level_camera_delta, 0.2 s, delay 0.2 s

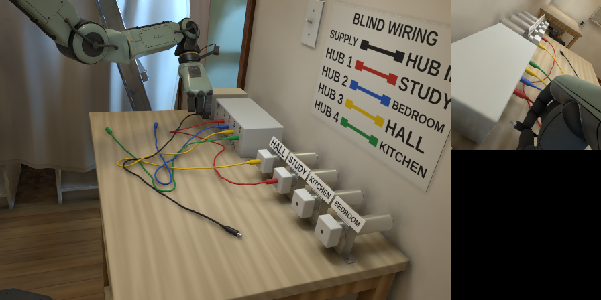R -27 433 1111, 8 99 7, 30 4 -95, 0, tips 22 44 127, 25 67 130, 8 54 75, -14 51 68. Base. Camera 1315, 5 44 90, 99 -11 0

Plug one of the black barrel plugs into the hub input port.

R504500501501500501501t503516493i504481485m500500500r500499501 B500500500
